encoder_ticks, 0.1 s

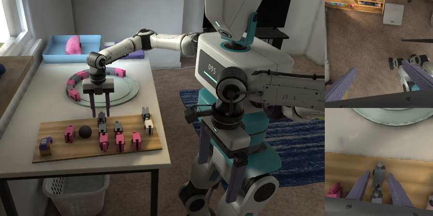R joints 72 60 -76 95 -99 89 136, 474 -354 60, 0 0 -100, -98 22 0, 50. L joints 2 119 16 122 123 -89 35, 319 353 276, 0 0 -100, 0 -100 0, 128. Torso joints 371. Base. Camera 663 817 821, -33 -78 -53, -93 36 3
2870,2736,1178,3124,924,3059,3594,50,2074,3399,2224,3433,3453,1038,2444,128,371,0,0,2048

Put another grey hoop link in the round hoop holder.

2845,2732,1170,3116,909,3029,3592,50,2075,3398,2224,3433,3453,1038,2444,128,371,0,0,2048
